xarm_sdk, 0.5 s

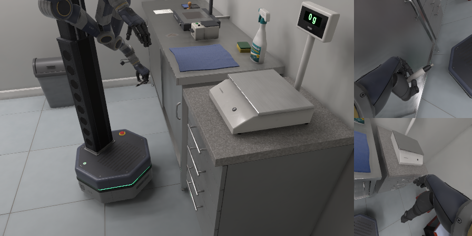R 349 -30 1116, 0 0 -100, 100 0 0, 96, tips 15 -12 123, 21 106 124, 4 106 125, -13 107 122, -28 104 102. L 6 373 608, 1 1 -100, -100 2 -1, 5, tips 18 -32 107, 18 -59 108, 6 -45 65, -10 -42 57, -22 -41 52. Camera 1133 -931 1558, -44 68 -59, 84 54 -1
right.set_servo_cartesian([348.7, -30.5, 1116.0, -179.9, 0.2, 90.0])
right.set_gripper_position(850)
right.move_thumb(14.9, -12.0, 123.1)
right.move_index(21.1, 105.6, 124.2)
right.move_middle(3.9, 106.3, 125.3)
right.move_ring(-12.6, 106.7, 121.6)
right.move_little(-28.2, 104.3, 102.2)
left.set_servo_cartesian([6.2, 372.7, 608.0, -179.2, 0.5, -90.9])
left.set_gripper_position(41)
left.move_thumb(17.9, -32.4, 106.5)
left.move_index(18.1, -59.4, 107.8)
left.move_middle(6.4, -44.7, 64.7)
left.move_ring(-10.2, -42.1, 57.4)
left.move_little(-21.6, -41.1, 52.5)

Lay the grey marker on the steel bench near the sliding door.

right.set_servo_cartesian([348.8, -31.0, 1116.3, -179.9, 0.1, 90.0])
left.set_servo_cartesian([-10.1, 398.1, 728.0, -175.3, 0.0, -78.6])
left.set_gripper_position(0)
left.move_thumb(17.6, -35.2, 105.0)
left.move_index(18.5, -55.0, 105.9)
left.move_middle(6.4, -44.8, 64.6)
left.move_ring(-10.5, -41.5, 57.9)
left.move_little(-20.8, -40.2, 53.2)
